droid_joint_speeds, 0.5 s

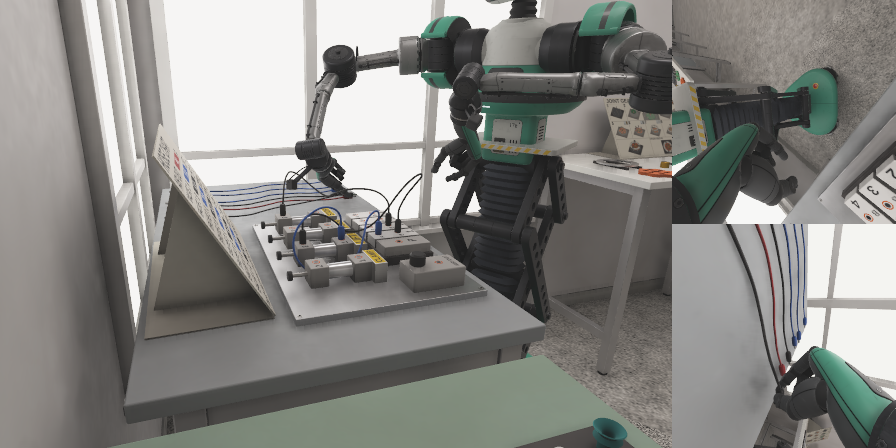R joints 86 55 -123 85 102 -105 129, 282 -357 35, -63 38 -68, -46 -88 -6, 0, tips 14 37 125, 15 59 127, 7 44 69, -10 40 61, -21 39 55. L joints 76 34 -85 112 -79 83 23, 323 -19 150, 6 -66 -75, 71 -50 50, 15, tips 15 -26 124, 15 -67 125, 7 -43 74, -10 -40 66, -21 -39 59. Torso joints 351. Base. Camera 1258 493 365, -70 -64 -31, -67 74 0

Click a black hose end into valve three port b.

[0.33, 0.57, 0.19, 0.91, -0.51, 0.47, 0.21, 1.00, 0.001, 0.008, -0.003, 0.000, -0.002, -0.001, 0.000, 0.000, -0.009, 0.000, 0.001, -0.006, -0.001, 0.002, -0.005, 0.00, 0.00, 0.00, -0.01, 0.00, 0.00, -0.01, 0.85, 0.000, 0.000, 0.000, 0.000, 0.000, 0.000, 0.000, 0.000, 0.000, 0.000, 0.000, 0.000, 0.000, 0.000, 0.000, 0.001, 0.000, 0.000, 0.000]
